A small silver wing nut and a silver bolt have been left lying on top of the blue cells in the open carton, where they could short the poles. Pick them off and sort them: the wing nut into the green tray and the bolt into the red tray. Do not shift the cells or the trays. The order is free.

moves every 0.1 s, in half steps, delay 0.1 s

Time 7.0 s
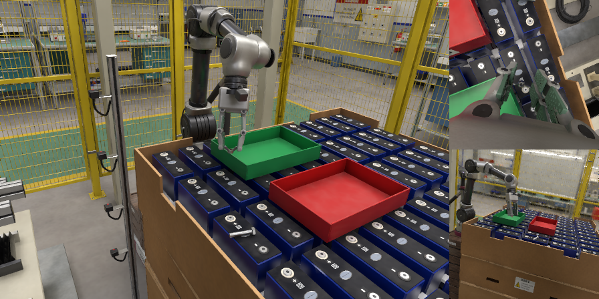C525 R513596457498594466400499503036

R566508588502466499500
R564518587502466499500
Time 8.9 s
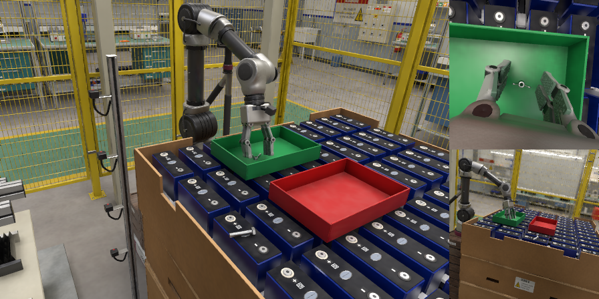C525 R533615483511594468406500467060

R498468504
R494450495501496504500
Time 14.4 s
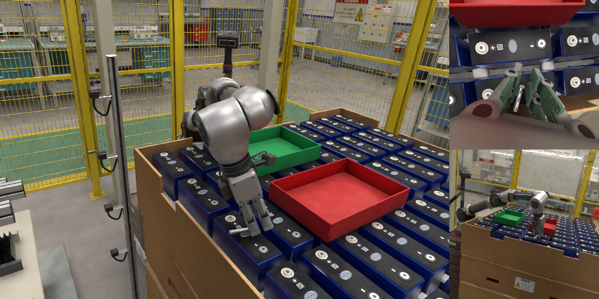C525 R525615397536593507517501402018

R525428531501522504500
R546434536501526504500
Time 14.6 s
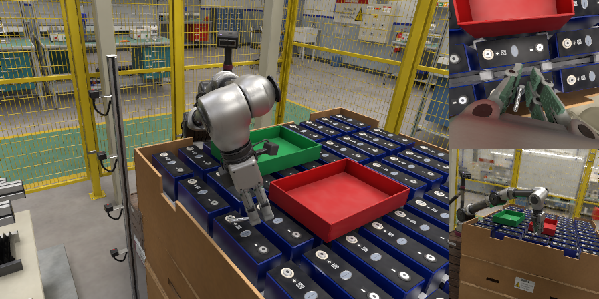C525 R526608399535593505510502401018

R562448539499530506500
R576462537499534506500
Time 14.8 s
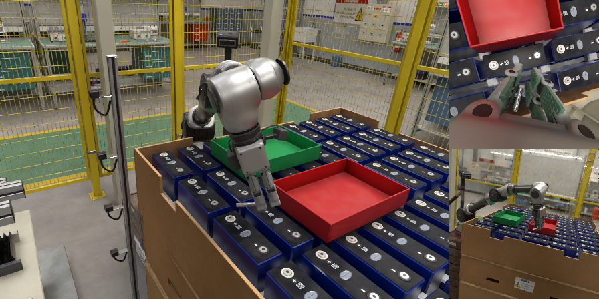C525 R531602403534594502500502400018

R582474535500536503500
R585484533498536501500
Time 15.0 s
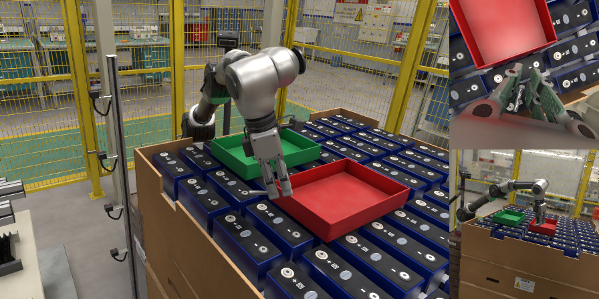C525 R540599407532595497487502401018

R585492530497534500500
R588496530497534500500
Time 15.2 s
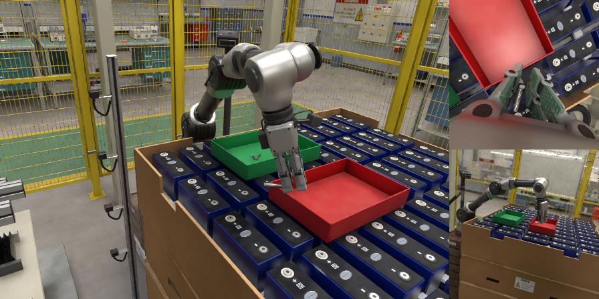C525 R549598410531595493474501404018

R587502529498532497500
R584512528497530495500
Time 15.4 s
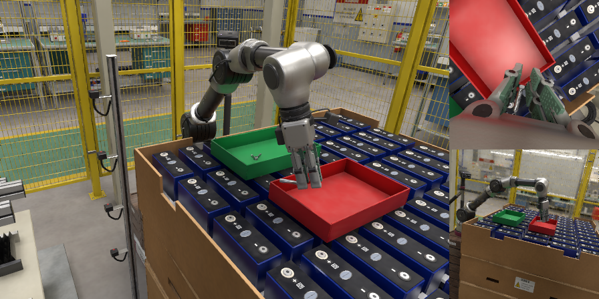C525 R558598413530595488462500408018

R577524526497526495500
R571534523497522495500
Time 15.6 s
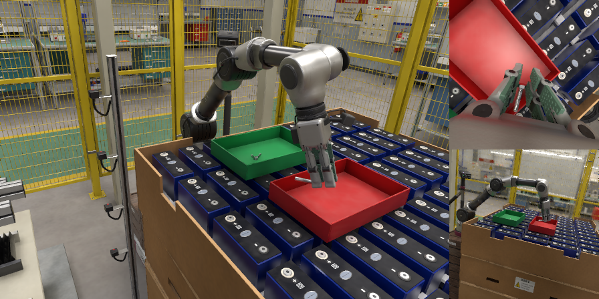C525 R567600416530594484452500412018

R550544516498516497500
R530550511498510497500
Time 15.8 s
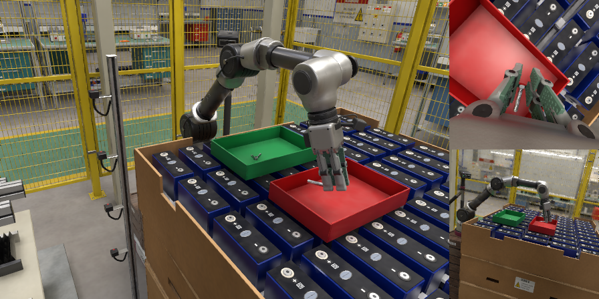C525 R574605418530593480446500416018

R515548507
R505538504499502498500
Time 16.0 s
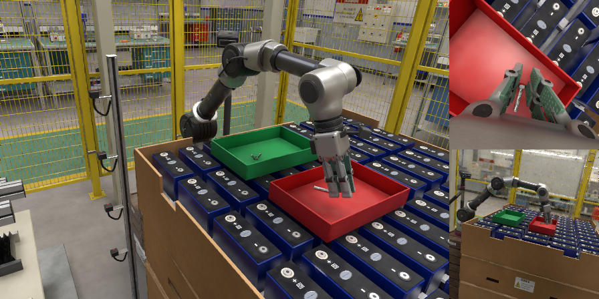C525 R577611419530593479443500418018

R500526503
R497516502
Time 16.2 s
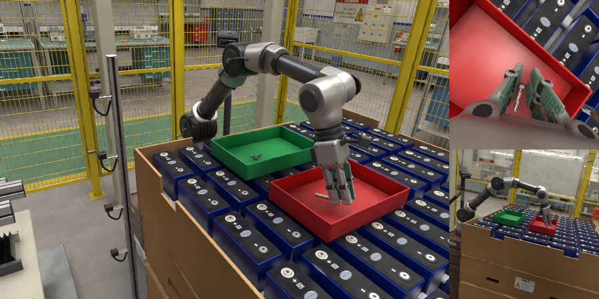C525 R578615419530593479443500418018

R497506502
R500500503500500500526
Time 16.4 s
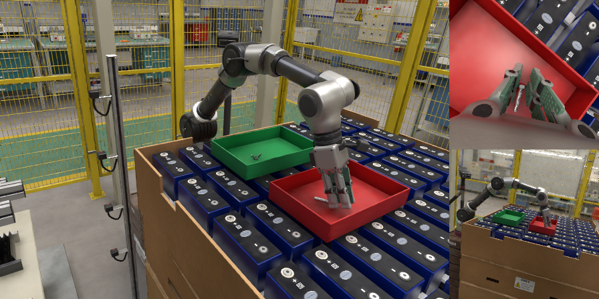C525 R577617419530593479443500418018

hold
hold
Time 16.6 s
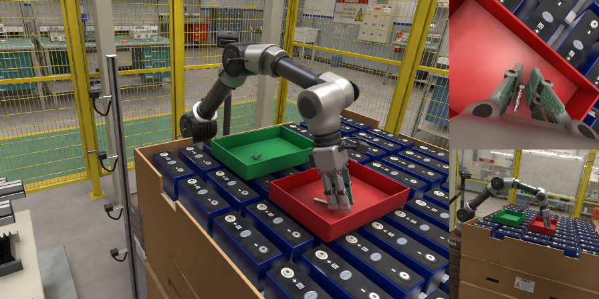C525 R577617419530593479443500418018

hold
hold
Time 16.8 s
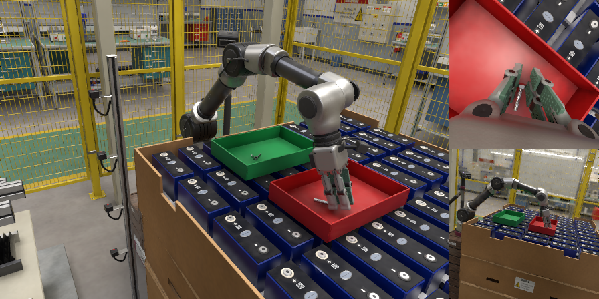C525 R577617419530593479443500418035

hold
hold
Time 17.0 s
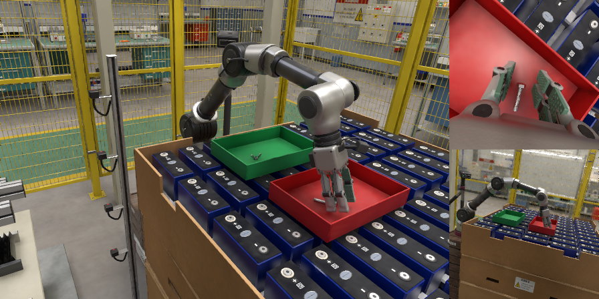C525 R577617419530593479443500418044

hold
R498482504
R496466505500500500515
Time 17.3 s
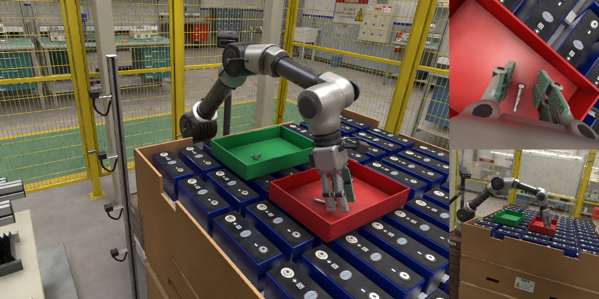C525 R577617419530593479443500418044

R494442512
R490428517500500500535
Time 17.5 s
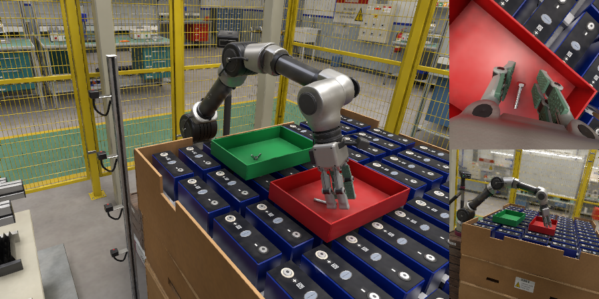C525 R577612419530593479443500418045

R487414524
R484414529500500500540
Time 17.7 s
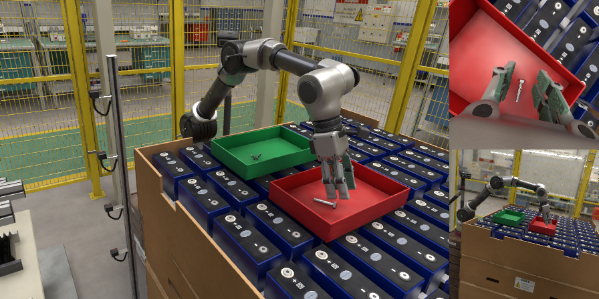C525 R576604421530593479443500418047

R482416533500500500540
R481428536501500502523
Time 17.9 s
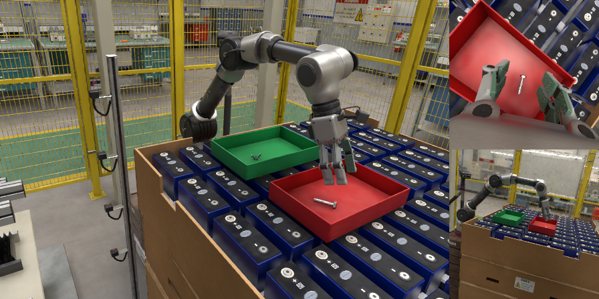C525 R574595424530593478443500418088

R485444530
R487460524
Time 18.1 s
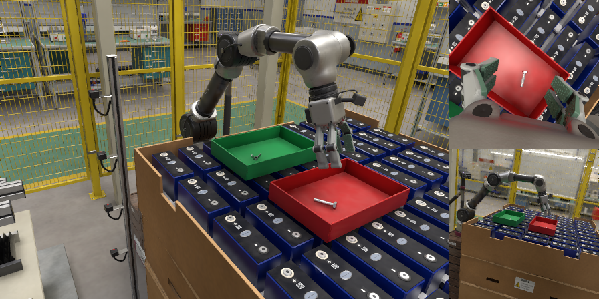C525 R572588427530593479443500418100

R492478513
hold
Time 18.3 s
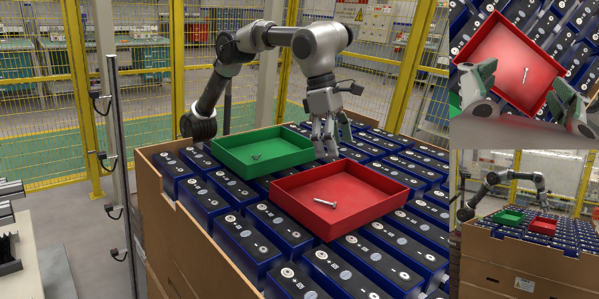C525 R571584429530593479443500418100

hold
hold
